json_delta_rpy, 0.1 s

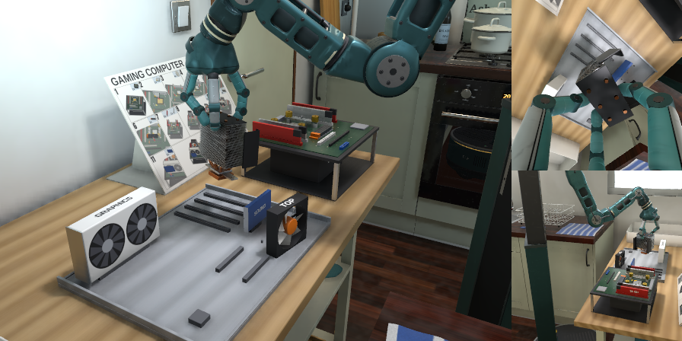R 503 -40 230, 0 2 -100, -91 42 1, 39, tips 0 -19 147, 39 22 152, -17 10 148. Base. Camera 434 757 488, -1 -91 -41, -100 1 0

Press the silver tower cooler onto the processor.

{"arm": {"position": {"x": -12.5, "y": -24.1, "z": 8.9}, "rotation": {"roll": -0.4, "pitch": 0.7, "yaw": -5.5}, "grip": 0.16}}
